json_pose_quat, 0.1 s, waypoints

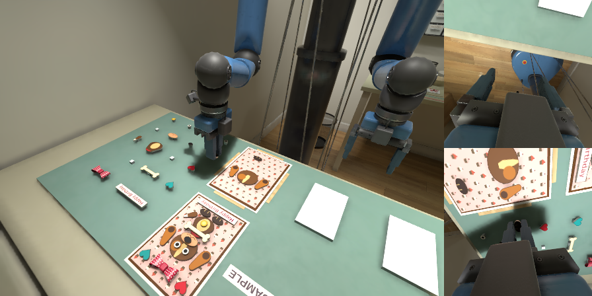R 445 -162 51, 0 -1 -100, 99 -15 0, 15. L 283 217 54, 0 0 -100, -15 -99 0, 94. Base. Camera 866 81 423, -72 -37 -59, -47 89 1
{"right": {"position": [0.445, -0.162, 0.051], "rotation": [0.004, 0.760, 0.650, -0.003], "gripper": 0.015}, "left": {"position": [0.283, 0.217, 0.054], "rotation": [0.000, -0.997, 0.076, -0.001], "gripper": 0.094}, "base": [0.000, 0.000, 0.000]}

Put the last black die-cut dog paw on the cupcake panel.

{"right": {"position": [0.404, -0.082, 0.051], "rotation": [-0.001, 0.759, 0.651, -0.003], "gripper": 0.012}, "left": {"position": [0.283, 0.216, 0.054], "rotation": [-0.003, -0.997, 0.076, 0.000]}}
